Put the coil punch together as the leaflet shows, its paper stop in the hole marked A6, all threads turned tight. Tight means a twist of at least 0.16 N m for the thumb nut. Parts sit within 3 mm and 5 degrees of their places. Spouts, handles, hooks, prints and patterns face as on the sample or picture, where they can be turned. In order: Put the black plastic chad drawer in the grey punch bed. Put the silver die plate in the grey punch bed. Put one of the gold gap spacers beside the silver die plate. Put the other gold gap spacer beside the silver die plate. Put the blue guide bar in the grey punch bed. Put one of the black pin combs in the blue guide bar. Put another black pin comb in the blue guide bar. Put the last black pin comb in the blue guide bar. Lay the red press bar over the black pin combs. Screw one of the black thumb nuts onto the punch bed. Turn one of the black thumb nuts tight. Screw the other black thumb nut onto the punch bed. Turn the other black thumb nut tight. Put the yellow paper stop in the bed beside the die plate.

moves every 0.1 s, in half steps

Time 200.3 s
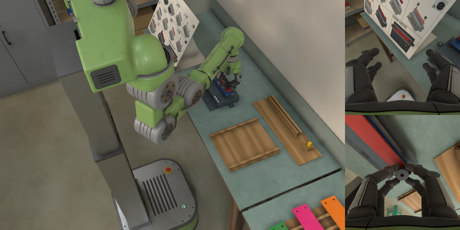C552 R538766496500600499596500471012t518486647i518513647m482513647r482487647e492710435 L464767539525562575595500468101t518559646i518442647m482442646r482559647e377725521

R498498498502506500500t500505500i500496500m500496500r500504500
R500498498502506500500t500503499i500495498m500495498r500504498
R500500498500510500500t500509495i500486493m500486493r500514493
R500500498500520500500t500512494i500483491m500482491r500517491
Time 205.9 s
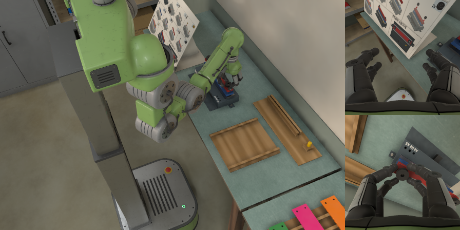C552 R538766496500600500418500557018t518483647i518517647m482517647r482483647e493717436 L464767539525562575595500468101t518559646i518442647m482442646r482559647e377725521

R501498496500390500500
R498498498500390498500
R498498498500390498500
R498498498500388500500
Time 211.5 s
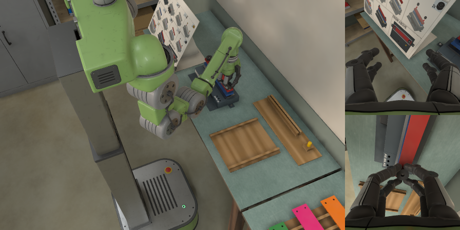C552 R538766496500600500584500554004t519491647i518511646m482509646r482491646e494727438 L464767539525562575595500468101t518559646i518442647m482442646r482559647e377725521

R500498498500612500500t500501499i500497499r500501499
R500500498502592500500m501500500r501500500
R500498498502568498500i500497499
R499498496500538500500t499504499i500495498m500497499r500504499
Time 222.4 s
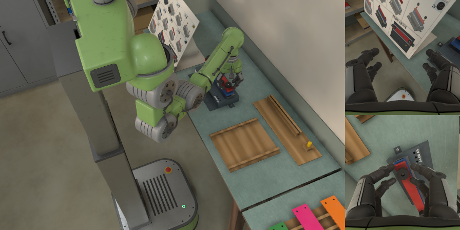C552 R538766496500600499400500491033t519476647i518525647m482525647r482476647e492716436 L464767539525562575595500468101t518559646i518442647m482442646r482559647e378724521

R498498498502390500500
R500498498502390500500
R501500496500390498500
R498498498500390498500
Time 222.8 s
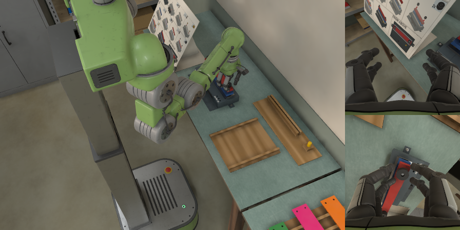C552 R538766496500600500436500423033t519476647i518525647m482525647r482476647e492712435 L464767539525562575595500468101t518559646i518442647m482442646r482559647e378725521

R498498498500390500500e498494500
R500498498500388500500e500504500
R500500498500388500500
R498500498500390500500e500498500
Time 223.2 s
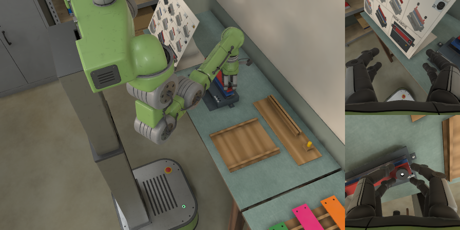C552 R538766496500600500501500400033t519476647i518525647m482525647r482476647e492711435 L464767539525562575595500468101t518559646i518442647m482442646r482559647e377725521

R498498498500390500500 Le499492496
R499498496500390500500e500504500 Le500494498
R500498498502388500500
R500500498502392500500e500502500
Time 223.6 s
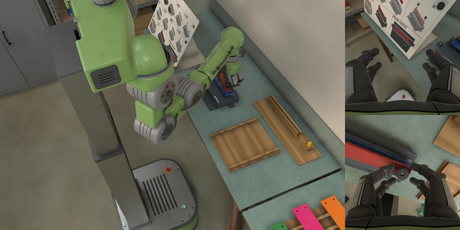C552 R538766496500600500578500438033t519476647i518525647m482525647r482476647e492711435 L464767539525562575595500468101t518559646i518442647m482442646r482559647e377725521

R500500498500410500500
R499498496500434500500
R496498487500462500500e496506491 Le500498500
R494502479e491514484
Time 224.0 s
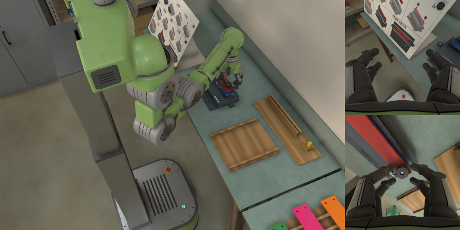C552 R538766495500600500597500474033t519476647i518525647m482525647r482476647e491710434 L464767539525562575595500468101t518559646i518442647m482442646r482559647e377725521

R492502476e491514484
R494502479e492512486 Le500500500
R496500487e495508493
hold
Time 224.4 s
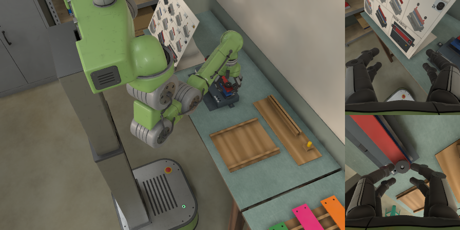C552 R537767492500600500597500474033t519476647i518525647m482525647r482476647e490713432 L464767538525562575595500468101t518559646i518442647m482442646r482559647e377725521

hold
hold
hold
Rt500506500i500494500m500494500r500506500
Ri500489500m500489500r500510500
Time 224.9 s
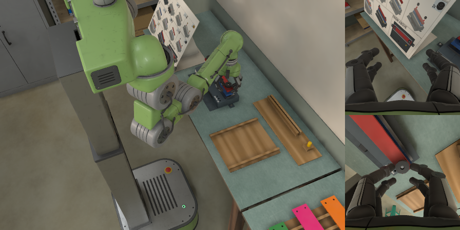C552 R537767492500600500597500474028t519479647i518522647m482522647r482478647e490713432 L464767539525562575595500468101t518559646i518442647m482442646r482559647e377725521

Rt500506500i500495500m500494500r500505500
Rt500501500i500500499m500494500r500506500
Rt500508497i500490496m500493497r500507497
Rt500518492i500475489m500479490r500521490
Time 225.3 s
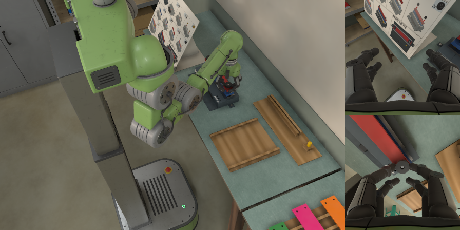C552 R537767492500600500597500474024t519481647i518521647m482513645r482487645e490713432 L464767539525562575595500468101t518559646i518442647m482442646r482559647e377725521

Rt500526487i500463481m500469482r500530482
Rt500527487i500462480m500474484r500526484
Rt500527487i500462480m500478487r500522487
R500498498500502500500
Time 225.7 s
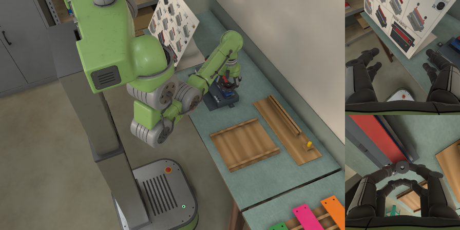C552 R537767492500600500596500474022t519482646i518519646m482505642r482495641e490713432 L464767539525562575595500468101t518559646i518442647m482442646r482559647e377725521

R498498498500512500500
R496498499500524500500
R496498499500532500500
R496498499502536500500i500464481m500479488r500521488
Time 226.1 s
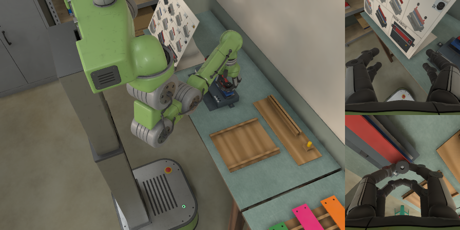C552 R536767492500600499590500457022t519482646i518519646m482505642r482495641e490714432 L464767539525562575595500468101t518559646i518442647m482442646r482559647e377725521

R496498499502538498500
R496498501500540498500
R496498501500540500500
R496498501500540500500t500526488i500464482r500520488
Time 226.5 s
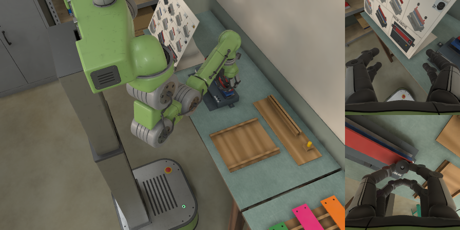C552 R535767493500600500575500434022t519482646i518519646m482505642r482495642e489715432 L464767539525562575595500468101t518559646i518442647m482442646r482559647e377725521

R496498501500540500500
R496498501500540500500
R498498502500538500500i500465482m500480488r500520489
R498498502500538500500
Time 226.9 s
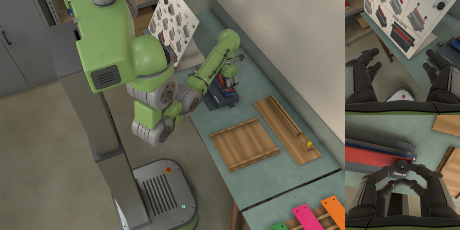C552 R534767494500600499554500416022t519482647i518519646m482505642r482495642e489717433 L464767539525562575595500468101t518559646i518442647m482442646r482559647e377725521

R498498502500540500500
R498498502500540500500t500525488i500466483m500481489r500519489
R498498502500540498500
R500498502500538498500
